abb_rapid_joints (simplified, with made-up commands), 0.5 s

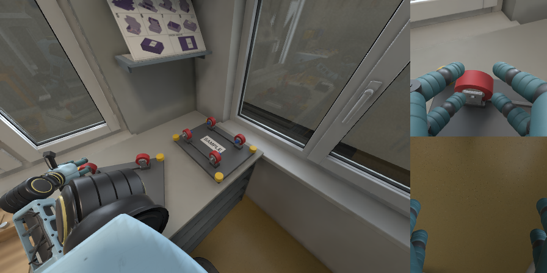R joints 53 92 -120 132 32 -45 56, 173 -338 573, 1 0 -100, 99 16 1, 112, tips 19 -66 131, 19 66 131, -19 66 131, -19 -66 131. L joints -30 -10 104 122 59 -61 65, -1 672 810, 37 78 -51, 90 -43 0, 27, tips 19 22 131, 19 -22 131, -19 -22 131, -19 22 131. Torso joints 556. Base. Head 44 41. Camera 110 58 1265, 54 53 -65, 70 -72 0
T_ROB_R: MoveAbsJ [52.8,92.2,-120.4,131.7,32.1,-45.0,55.7], v10, fine, tool0;
T_ROB_R: g_MoveTo 111.7;
T_ROB_R: Set_thumb [18.6,-65.9,131.1];
T_ROB_R: Set_index [18.6,65.7,131.2];
T_ROB_R: Set_middle [-18.6,65.7,131.2];
T_ROB_R: Set_ring [-18.6,-65.8,131.2];
T_ROB_L: MoveAbsJ [-30.0,-9.6,103.6,122.3,58.8,-61.2,65.5], v10, fine, tool0;
T_ROB_L: g_MoveTo 27.0;
T_ROB_L: Set_thumb [19.0,21.5,131.3];
T_ROB_L: Set_index [18.6,-21.7,131.1];
T_ROB_L: Set_middle [-18.6,-21.8,131.1];
T_ROB_L: Set_ring [-18.6,22.3,131.2];
Set_torso [556.5];
Set_base [0.0,0.0,0.0];
Set_head [44.1,40.8];

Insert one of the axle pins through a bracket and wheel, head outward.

T_ROB_R: MoveAbsJ [52.8,92.3,-120.3,131.9,32.1,-45.1,55.6], v10, fine, tool0;
T_ROB_R: Set_thumb [18.6,-65.8,131.2];
T_ROB_R: Set_ring [-18.6,-65.7,131.2];
T_ROB_L: MoveAbsJ [-33.0,-8.4,121.0,92.7,93.4,-61.9,26.0], v300, fine, tool0;
T_ROB_L: g_MoveTo 26.8;
T_ROB_L: Set_index [18.6,-22.1,131.3];
T_ROB_L: Set_middle [-18.6,-21.8,131.3];
T_ROB_L: Set_ring [-18.6,22.2,131.2];
Set_base [-0.1,0.0,0.0];
Set_head [43.9,40.9];
